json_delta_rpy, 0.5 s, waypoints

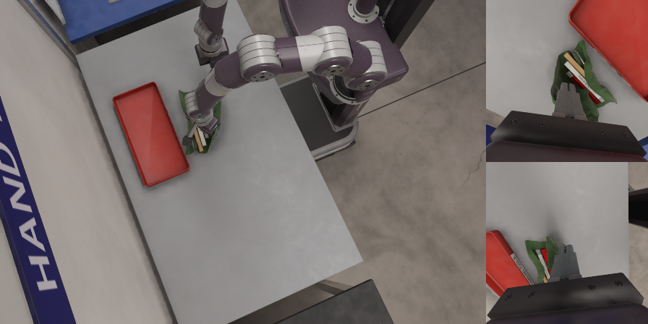R 381 -86 132, 0 0 -100, -100 10 0, 2. L 483 94 110, 0 0 -100, 51 -86 0, 2. Base. Camera 514 528 1462, -7 -21 -98, -93 38 -1

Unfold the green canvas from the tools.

{"right": {"position": {"x": -0.1, "y": 0.1, "z": 0.2}, "rotation": {"roll": 0.0, "pitch": -0.1, "yaw": 0.0}, "grip": 0.00}, "left": {"position": {"x": -60.8, "y": 45.1, "z": 14.7}, "rotation": {"roll": 0.2, "pitch": 0.6, "yaw": 17.2}, "grip": 0.01}, "base": {"forward": -0.2, "left": -0.1, "turn_left": 0.0}}
